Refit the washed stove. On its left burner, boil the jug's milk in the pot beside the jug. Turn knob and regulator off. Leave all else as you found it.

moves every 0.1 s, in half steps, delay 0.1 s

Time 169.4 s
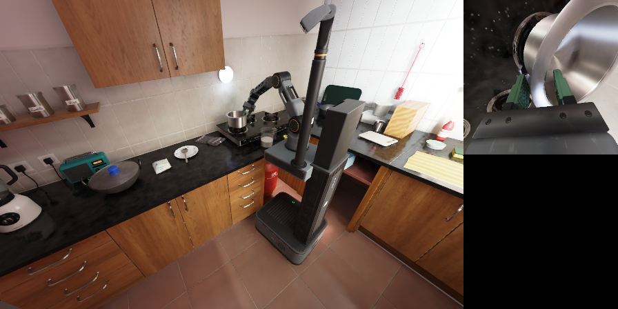C533 R523633604456589488414455476048e577552540

hold
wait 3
R511474502500500500490
R529450504502498499500
R556446495511482500500
R575464483519466499500
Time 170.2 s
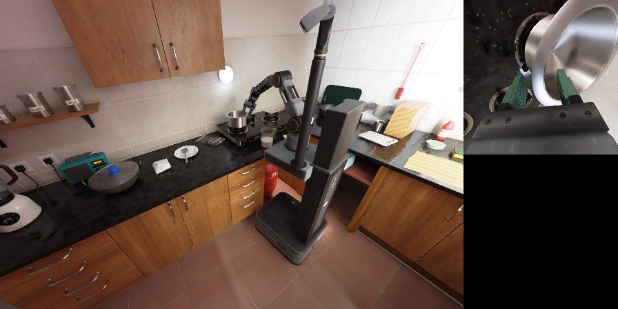C533 R526627604457589488414455475052e579550538

R579490471523454498500
R575514466525450497500
R570526464523448500500
R569528462523446498500
R569528462523446498500
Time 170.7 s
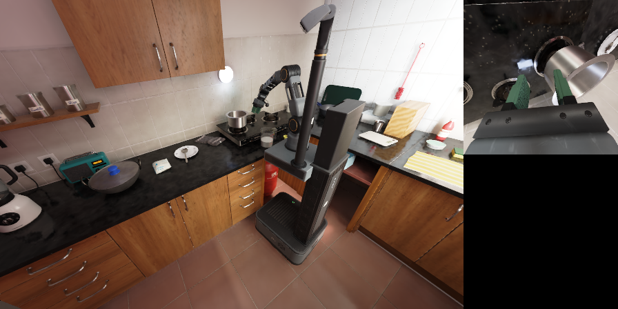C533 R546626596461592490434465434044e588541529

R570528464521446499500
R570528464519444499500
R567526463518444498500
R567526463518446498500
R567526463517446500500
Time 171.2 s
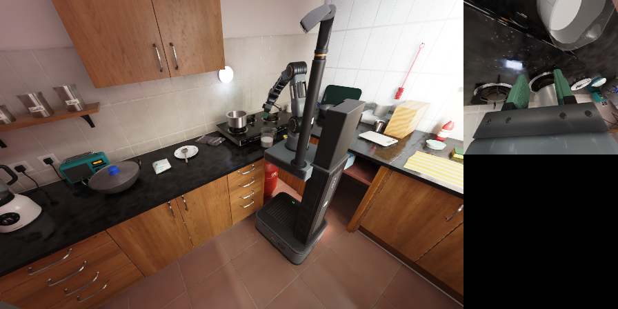C533 R565633586468594489477481404044e594537523

R568526464515444501500
R568526464515442501500
R564530466513444502500
R560534467511450502500
R544538475509462501500
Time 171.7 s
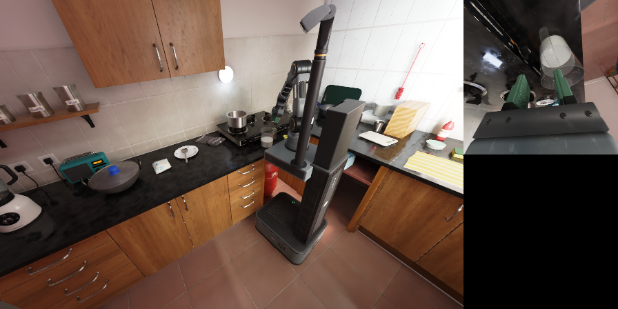C533 R583641576472595488529496405044e599536520

R525538487504478501500
R511524494502490499500
R504508499
hold
hold
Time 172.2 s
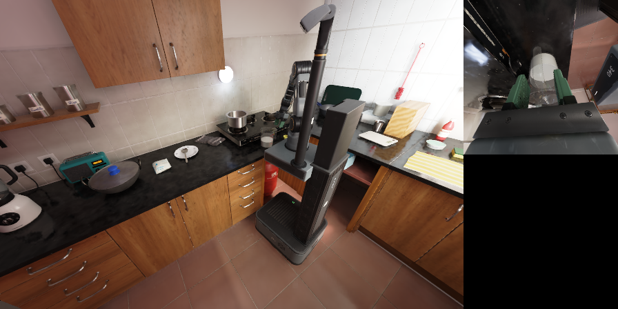C533 R590648572474596486548501412044e601537523

hold
R491520499500496500500
R482540498500494500500
R482548498
R485546495500498500500
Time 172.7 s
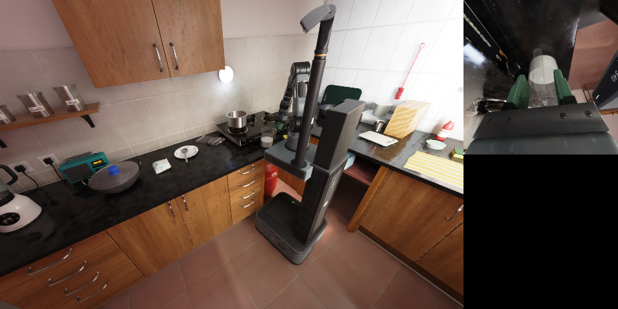C533 R588654572474596485550500413044e600539526

R486540490
R484536491
R479524490
R481512488
R488504491
